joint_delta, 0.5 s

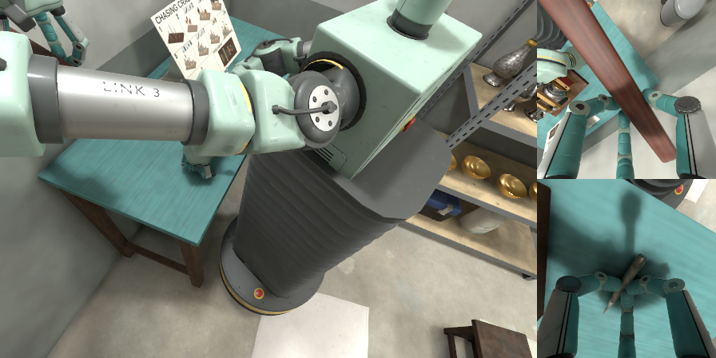R joints 59 -18 -102 77 -149 99 141, 312 197 801, 0 0 -100, -32 95 0, 5, tips 0 -17 132, 6 5 132, -6 5 133. L joints 131 67 -112 107 -116 127 95, 407 401 1204, 0 0 -100, -22 98 0, 27, tips 0 33 147, 11 -11 142, -11 -11 143. Torso joints 448. Base. Camera -86 479 1522, 27 -50 -83, -70 -69 18

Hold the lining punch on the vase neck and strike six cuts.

R606517557623543599532495t500504498i497497497m504496496 L501500500501499501501485t500469485i504518496m498520495 B500500500
